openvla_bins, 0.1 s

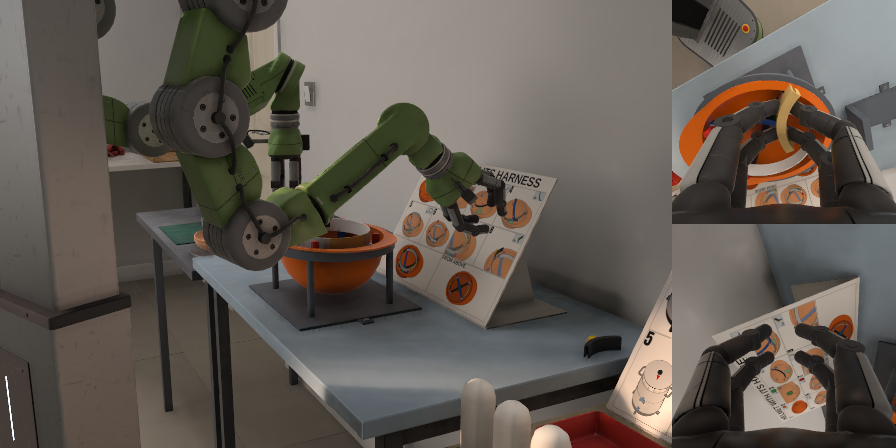R 265 -18 1254, 64 52 56, -70 70 14, 25, tips 18 -21 146, 18 20 146, -18 20 147, -18 -20 147. L -101 -51 1477, 1 97 22, 3 -22 97, 6, tips 18 11 146, 18 -10 146, -18 -11 146, -18 11 146. Base. Camera 1293, -2 -98 -22

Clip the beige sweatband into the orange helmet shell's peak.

128 128 128 128 128 128 50 128 128 128 128 128 128 128 128 128 128 128 128 143 131 114 128 114 125 0 128 128 128 128 128 128 128 128 128 128 128 128 128 128 128
